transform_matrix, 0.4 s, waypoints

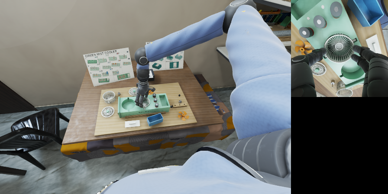R 644 -174 918, -1 2 -100, -71 70 2, 77, tips 0 -51 176, 15 49 177, -15 49 177. Base. Head -18 50. Camera 128 -29 1590, 61 -19 -77, -30 -95 0
matrix: -0.700 -0.714 -0.012 0.644 -0.714 0.700 0.015 -0.174 -0.003 0.019 -1.000 0.918; gripper: 0.077; thumb: 0.000 -0.051 0.176; index: 0.015 0.049 0.177; middle: -0.015 0.049 0.177
base: 0.000 0.000 0.000
head: -0.307 0.867

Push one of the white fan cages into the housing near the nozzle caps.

matrix: -0.701 -0.714 0.000 0.643 -0.714 0.701 0.001 -0.175 0.000 0.001 -1.000 0.927; gripper: 0.081; thumb: 0.000 -0.052 0.177; index: 0.015 0.052 0.179; middle: -0.015 0.052 0.179
head: -0.309 0.867
